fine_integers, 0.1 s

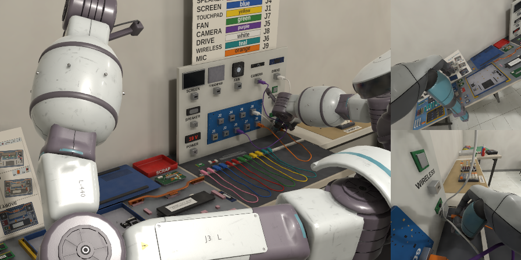R 1025 -642 34, 58 -6 -81, -12 -99 -1, 0, tips 23 44 133, 27 70 136, 9 56 78. L 609 461 482, 0 0 -100, -100 0 0, 119, tips 21 14 152, 30 -130 154, 6 -130 154. Base. Camera -397 959 887, 72 -58 -38, -63 -78 1
102500,-64193,3442,29627,-1849,9509,0,2298,4394,13302,2706,6955,13633,900,5598,7829,60872,46053,48228,-22217,22209,0,11900,2148,1371,15188,2991,-12967,15357,581,-13018,15447,0,0,0

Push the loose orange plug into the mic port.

102688,-64172,3369,29678,-1876,9410,0,2497,5426,12844,2908,5849,13022,903,5576,7843,60888,46069,48218,-22211,22209,-1,11900,2148,1371,15188,2991,-12967,15357,581,-13018,15447,16,8,1
